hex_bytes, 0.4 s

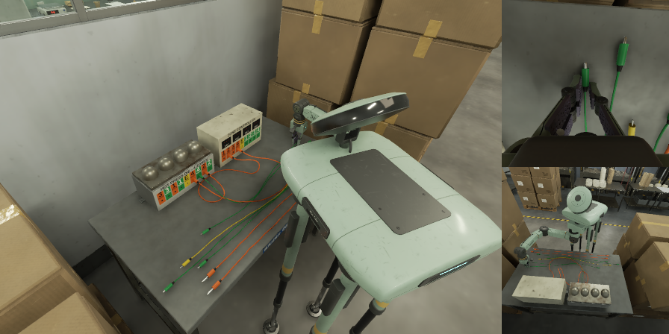R 300 932 1284, 6 99 8, 80 1 -60, 12. Base. Camera 952, 2 67 75, 100 -3 0

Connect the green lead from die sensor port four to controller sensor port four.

8037FC7707F280C7E3FFF800800800
